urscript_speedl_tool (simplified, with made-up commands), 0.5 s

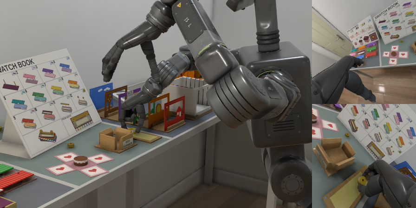R -69 562 1690, -1 100 1, -99 -1 15, 14, tips 15 26 124, 15 66 125, 6 43 74, -10 40 66, -22 39 60. L -49 273 1218, 0 100 0, 100 0 -7, 96, tips 15 12 123, 21 -106 124, 4 -106 125, -13 -107 122, -28 -104 102. Base. Camera 1384, 1 27 96, 100 -2 0

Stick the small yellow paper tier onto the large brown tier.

right: speedl(in_tool([0.013, 0.005, -0.050, 0.00, 0.00, -0.02]), a=5)
right: rq_move(255)
right: set_thumb([0.000, 0.009, -0.002])
right: set_index([0.001, -0.007, -0.002])
right: set_middle([0.000, 0.000, -0.009])
right: set_ring([0.002, 0.000, -0.008])
right: set_little([0.002, 0.000, -0.008])
left: speedl(in_tool([0.000, 0.001, 0.000, 0.00, 0.00, 0.00]), a=5)
left: rq_move(0)
left: set_thumb([0.000, 0.000, 0.000])
left: set_index([0.000, 0.000, 0.000])
left: set_middle([0.000, 0.000, 0.000])
left: set_ring([0.000, 0.000, 0.000])
left: set_little([0.000, 0.000, 0.000])
set_base([0.000, 0.000, 0.000])
